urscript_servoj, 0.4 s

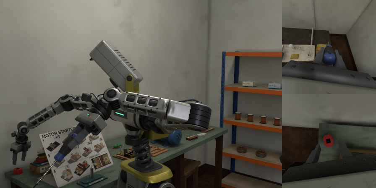R joints 90 71 -124 62 -85 52 52, 429 -623 77, 12 -21 -97, -86 -51 0, 56. L joints 139 72 -117 125 -109 67 57, 483 290 424, 79 0 -61, 0 -100 0, 32. Torso joints 470. Base. Camera 842 1179 717, -58 -80 -14, -81 59 0
servoj([1.5744, 1.2427, -2.1560, 1.0734, -1.4838, 0.9090, 0.9121]) # right
rq_move(124) # right
servoj([2.4317, 1.2591, -2.0368, 2.1841, -1.8968, 1.1684, 0.9976]) # left
rq_move(181) # left
set_torso([0.470])
set_base([0.000, 0.000, 0.0000])

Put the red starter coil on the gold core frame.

servoj([1.4073, 1.1417, -2.1297, 0.9147, -1.3635, 0.8078, 0.8381]) # right
servoj([2.4322, 1.2602, -2.0365, 2.1856, -1.8980, 1.1685, 0.9984]) # left
rq_move(202) # left
set_base([0.000, 0.000, -0.0001])
